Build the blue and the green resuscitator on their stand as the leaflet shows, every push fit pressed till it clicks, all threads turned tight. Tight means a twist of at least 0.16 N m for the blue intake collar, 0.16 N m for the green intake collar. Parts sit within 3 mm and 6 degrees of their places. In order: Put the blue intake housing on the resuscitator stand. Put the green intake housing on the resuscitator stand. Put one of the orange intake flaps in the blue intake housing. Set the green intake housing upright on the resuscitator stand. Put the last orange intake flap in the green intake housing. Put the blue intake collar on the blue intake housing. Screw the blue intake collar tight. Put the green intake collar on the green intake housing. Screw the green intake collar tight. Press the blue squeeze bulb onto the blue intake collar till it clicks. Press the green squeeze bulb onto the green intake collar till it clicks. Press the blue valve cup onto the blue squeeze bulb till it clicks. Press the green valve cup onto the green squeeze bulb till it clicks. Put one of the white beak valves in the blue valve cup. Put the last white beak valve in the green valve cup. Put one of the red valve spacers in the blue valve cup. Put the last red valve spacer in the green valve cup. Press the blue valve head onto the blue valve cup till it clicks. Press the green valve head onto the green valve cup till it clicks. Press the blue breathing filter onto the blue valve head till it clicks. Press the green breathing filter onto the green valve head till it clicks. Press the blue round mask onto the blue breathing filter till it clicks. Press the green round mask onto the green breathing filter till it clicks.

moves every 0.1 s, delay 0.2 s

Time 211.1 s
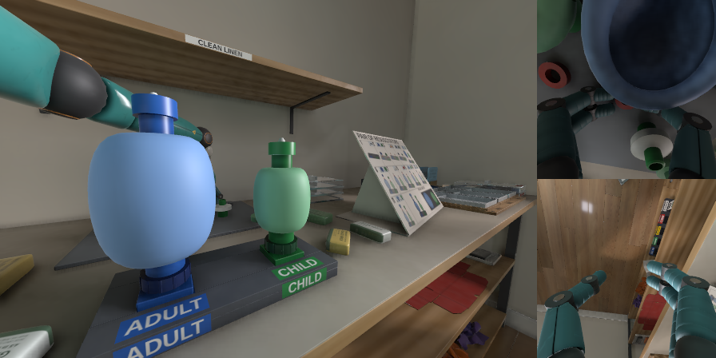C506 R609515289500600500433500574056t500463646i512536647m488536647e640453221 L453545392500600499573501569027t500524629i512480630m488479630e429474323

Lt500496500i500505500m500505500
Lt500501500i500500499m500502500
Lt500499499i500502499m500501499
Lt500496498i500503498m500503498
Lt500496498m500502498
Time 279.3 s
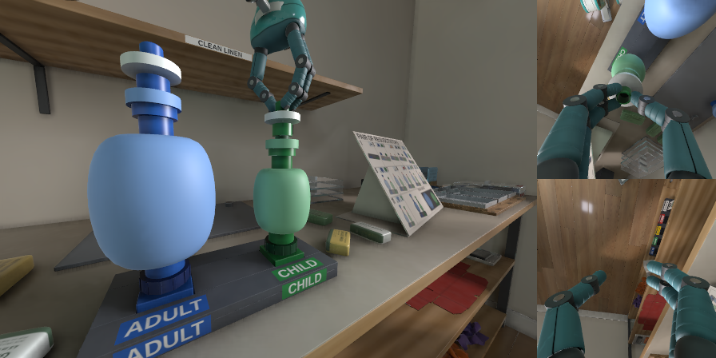C506 R609516289500600500433500574056t500463646i512536647m488536647e640453221 L510480325505600496414507551010t500513644i512486646m488486646e435436315

L500504500
L500508500
L500510501t500470482i500528485
L500513501
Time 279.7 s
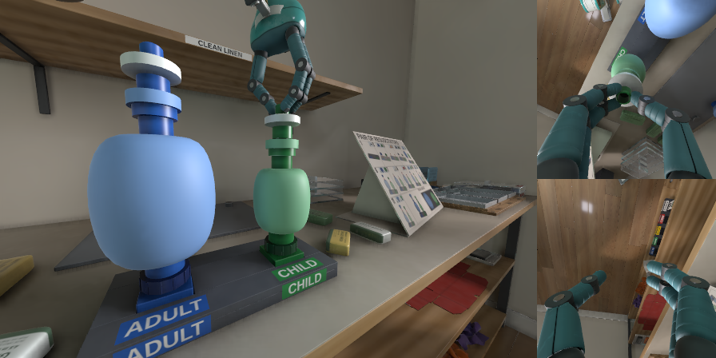C506 R609516289500600500433500574056t500463646i512536647m488536647e640453221 L510481325505600496414507551010t500513644i512486646m488486646e435436315

L500517501t500469480i500526487m500526487
L499520501
hold
L500519501
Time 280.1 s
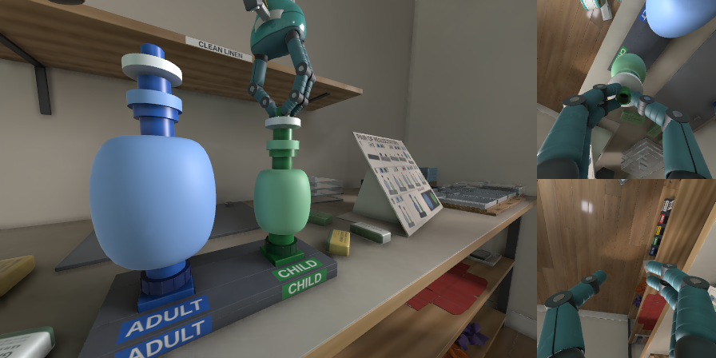C506 R609516289500600501433499574056t500463646i512536647m488536647e640453221 L511482325506600497414507551009t500512643i512485645m488486645e434437316

hold
hold
L500512501
L500506501
L500500501
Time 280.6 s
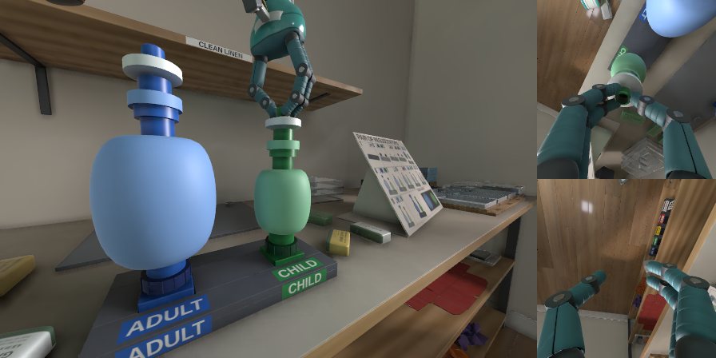C506 R609516289500600501433499574056t500463646i512536647m488536647e640453221 L511482325507600497414507551009t500512643i512485645m488485645e434437316

L500495500
L500495500
hold
hold
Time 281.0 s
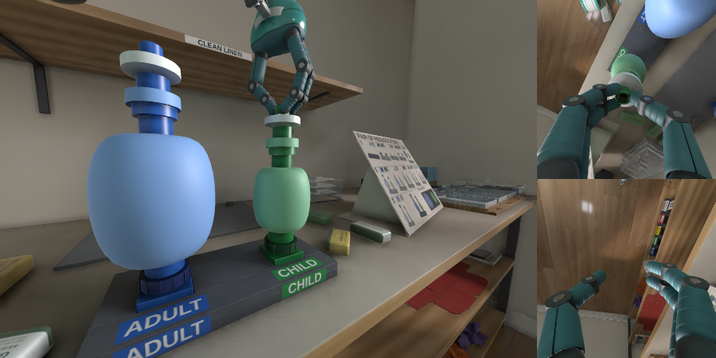C506 R609516289500600500433500574056t500463646i512536647m488536647e640453221 L510481325505600496414507551009t500512643i512485645m488486645e435436316

hold
L500501500t500483492i500514495m500514495
L500503500t500499500i500501500m500501500
Lt500501500i500499500m500499500
Lt500502500i500498500m500498500
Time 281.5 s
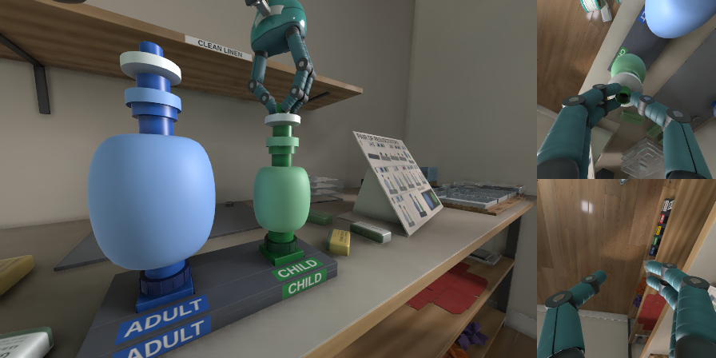C506 R609516289500600501433499574056t500463646i512536647m488536647e640453221 L510481325505600496414507551011t500513643i512485646m488485646e435436316

Lt500503499i500497499m500497499
Lt500509500i500492500m500492500
Lt500512501i500489500m500489500
Li500492501m500492501
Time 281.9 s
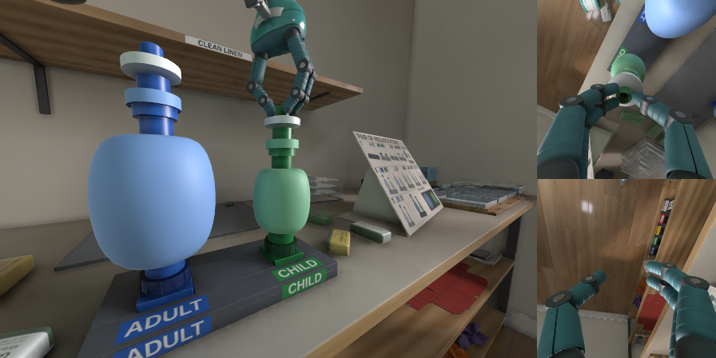C506 R609516289500600500433500574056t500463646i512536647m488536647e640453221 L510481325505600496414507551017t500517644i512482646m488482646e435436316

Lt500505501
Lt500502501i500499501
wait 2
L497486499500498500500t500509500i500492500m500491500
L491472499501496500500t500517500i500484500m500483500e495485491
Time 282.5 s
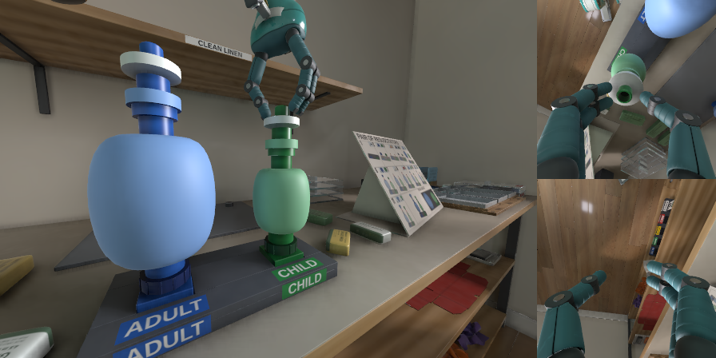C506 R609516289500600500433500574056t500463646i512536647m488536647e640453221 L510481325505600496414507551037t500528645i512472647m488473646e435436316

L477470499501490500500t500524500i500476500m500476500
L461477498502485500500t500525500i500475500m500475500
L451491498502486500500
L448506498503491500500i500491499
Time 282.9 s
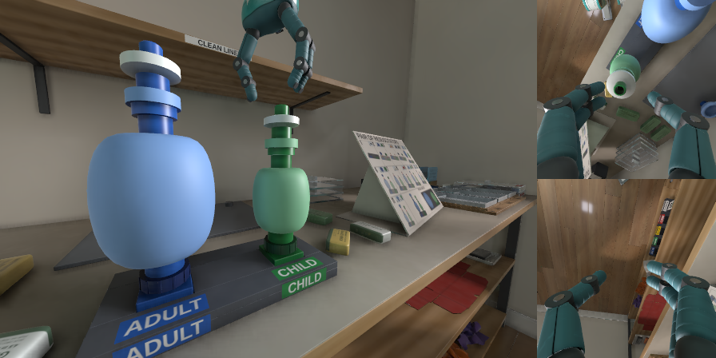C506 R609516289500600500433499574056t500463646i512536647m488536647e640453221 L505472325505600497411506544067t500543646i512459647m488458647e431432312

L452522500503497500500
L458532503502502501500
L463539508502503501500
L466542512502501501500
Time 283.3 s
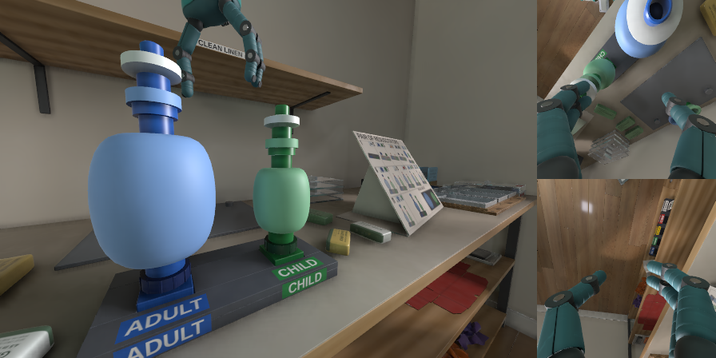C506 R609516289500600501433499574056t500463646i512536647m488536647e640453221 L484473324506600503405505532101t500560646i512442647m488442647e410435305

L468542516502499501500
L471542520502498500500
L473540526502497500500e485511490
L475536532502497501500
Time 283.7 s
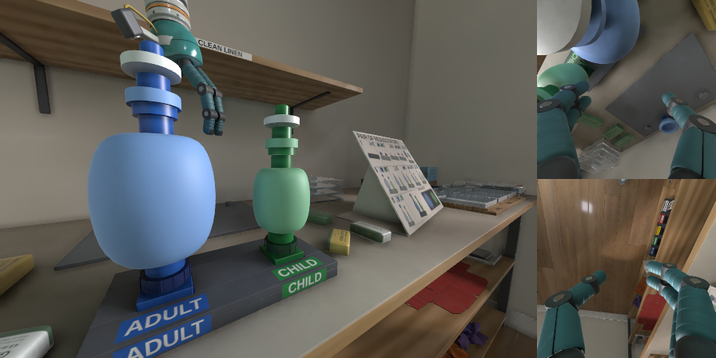C506 R609516289500600501433499574056t500463646i512536647m488536647e640453221 L468491329505600506406503533101t500560646i512441647m488441647e396444299

L478531539502497501500
L481528543502498500500
L483524546502498500500
L485520549
